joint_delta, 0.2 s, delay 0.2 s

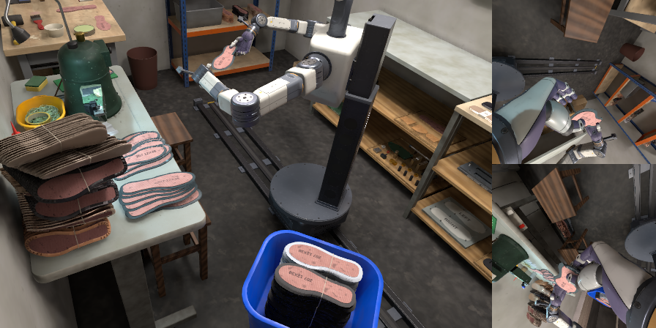R joints 64 50 -61 102 -72 53 -46, 571 -68 906, 15 99 5, 11 4 -99, 0, tips 16 37 124, 20 52 126, 4 51 124, -12 48 121, -28 50 110. L joints 77 74 -83 108 -51 42 -64, 541 194 901, 29 -95 8, -15 4 99, 47, tips 15 -16 124, 21 -78 126, 4 -77 125, -13 -78 121, -27 -81 109. Torso joints 535. Base. Camera -276 1535 1706, 31 -69 -65, -89 -45 6

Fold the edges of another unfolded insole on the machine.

R508457516447585626349501t501513496i499491497m500499499r500499500l500500500 L495441519428594700276500t500500500i500500500m500500500r500500500l500500500 T501 B500500500
